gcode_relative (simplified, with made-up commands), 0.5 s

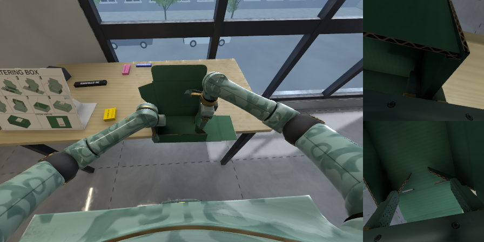R 493 -120 865, 3 10 -99, 100 -10 2, 89. L 509 103 808, 42 -1 -91, 3 100 1, 10. Base. Camera 132 -3 1367, 57 -3 -82, -6 -100 0

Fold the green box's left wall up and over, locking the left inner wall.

T1 G91 G1 X0.0 Y0.0 Z0.0 A0.0 B0.0 C0.0 S89.5
T2 G91 G1 X0.1 Y0.6 Z-1.3 A0.2 B0.1 C0.2 S24.7
